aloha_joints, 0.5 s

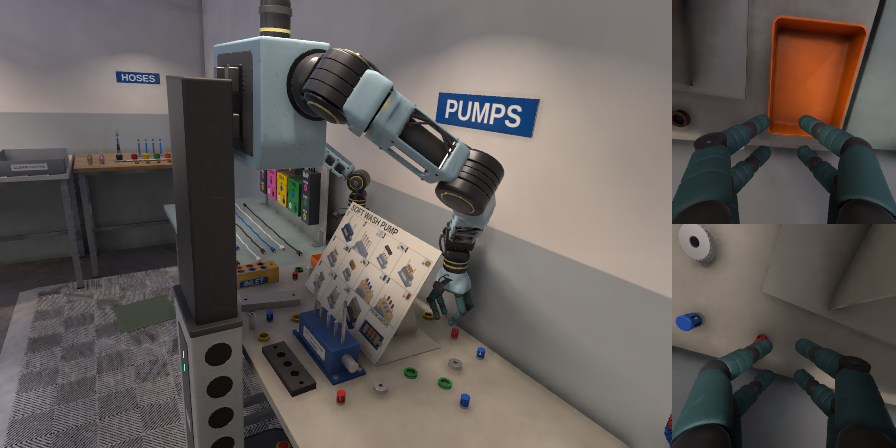R joints 56 31 -100 70 -113 54 120, 462 -186 854, 3 1 -100, -33 94 0, 22, tips 19 -19 131, 19 19 131, -19 18 131, -19 -19 131. L joints 57 46 -98 84 -112 57 141, 441 253 891, 0 0 -100, -9 100 0, 28, tips 19 22 131, 19 -22 131, -19 -22 131, -19 22 131. Torso joints 896. Base. Camera -273 -849 1410, 47 82 -32, 87 -48 5
[1.003, 0.802, -1.709, 1.458, -1.951, 1.002, 2.453, 0.25, 0.019, 0.022, 0.131, 0.019, -0.022, 0.131, -0.019, -0.022, 0.131, -0.019, 0.022, 0.131, 0.974, 0.544, -1.750, 1.224, -1.970, 0.938, 2.097, 0.20, 0.019, -0.019, 0.131, 0.019, 0.019, 0.131, -0.019, 0.018, 0.131, -0.019, -0.019, 0.131, 0.896, 0.000, 0.000, 0.000]

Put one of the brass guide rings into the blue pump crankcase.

[0.999, 0.576, -1.718, 1.290, -1.981, 1.008, 2.621, 0.25, 0.019, 0.022, 0.131, 0.019, -0.022, 0.131, -0.019, -0.022, 0.131, -0.019, 0.022, 0.131, 0.973, 0.291, -1.765, 1.015, -1.927, 0.978, 2.112, 0.20, 0.019, -0.020, 0.131, 0.019, 0.019, 0.131, -0.019, 0.019, 0.131, -0.019, -0.019, 0.131, 0.896, 0.000, 0.000, 0.000]
